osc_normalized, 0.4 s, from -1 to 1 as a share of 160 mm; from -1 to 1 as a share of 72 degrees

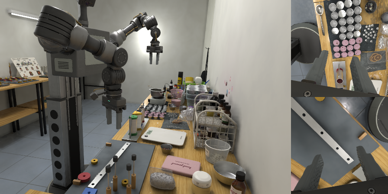R 430 -334 146, 0 1 -100, -89 45 0, 59. L 399 350 370, 0 0 -100, 98 -18 0, 40. Base. Camera 803 -1037 461, -31 92 -24, 95 32 4

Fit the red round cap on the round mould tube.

[-0.019, -0.558, -0.153, 0.001, 0.000, -0.159, -0.07, 0.000, 0.000, 0.000, 0.000, 0.000, 0.000, 0.28, 0.000, 0.000, 0.000]
